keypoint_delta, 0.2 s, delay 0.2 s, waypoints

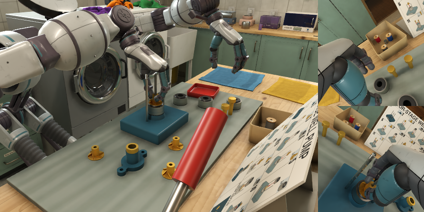R -10 338 790, 4 100 -2, 82 -4 -57, 10, tips 21 44 152, 33 75 154, 9 76 154. L 255 290 956, 0 100 0, -82 0 58, 62, tips 21 -17 153, 33 -99 155, 9 -99 155. Camera 1374, 1 44 90, 100 -1 0

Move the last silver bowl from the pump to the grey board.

R500478500507500495490501506t503529488i498486495m499485493 L449454508494499504501501499t500500500i500500500m500500500
